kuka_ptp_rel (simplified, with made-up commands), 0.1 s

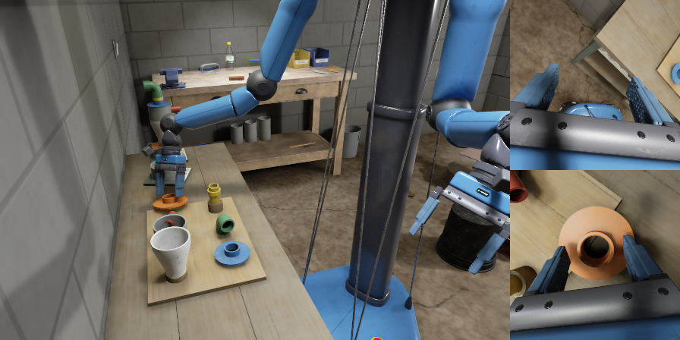R joints 45 17 58 26 -72 114, 466 -472 55, 35 24 -90, 26 -95 -15, 74. L joints 35 -12 120 28 -89 153, 423 324 229, 52 -22 -83, -2 -97 25, 94. Torso joints 827. Base. Camera 980 416 615, -65 -62 -44, -68 73 -3

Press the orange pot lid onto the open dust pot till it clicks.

R: PTP_REL {A1 -0.29, A2 0.48, A3 -1.57, A4 0.17, A5 1.10, A6 -0.25}
R: GRIP(37.0)
